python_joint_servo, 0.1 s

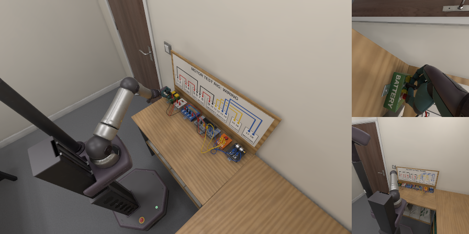R joints -31 75 9 68 53 -37 -108, 696 313 864, 62 -51 -59, 61 79 -4, 0, tips 16 36 104, 18 58 108, 6 45 63, -10 43 56, -22 42 51. Torso joints 778. Base. Camera 174 -523 1862, 33 50 -80, 78 -62 -7
arm.servo_j([-0.536, 1.314, 0.154, 1.190, 0.930, -0.643, -1.884])
arm.gripper.move(0.000)
arm.move_thumb(0.016, 0.036, 0.104)
arm.move_index(0.018, 0.058, 0.108)
arm.move_middle(0.006, 0.045, 0.063)
arm.move_ring(-0.010, 0.043, 0.056)
arm.move_little(-0.022, 0.042, 0.051)
torso.move(0.778)
base.move(0.000, 0.000, 0.000)

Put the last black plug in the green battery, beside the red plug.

arm.servo_j([-0.537, 1.328, 0.152, 1.202, 0.915, -0.648, -1.866])
arm.move_thumb(0.020, 0.056, 0.093)
arm.move_index(0.023, 0.036, 0.093)
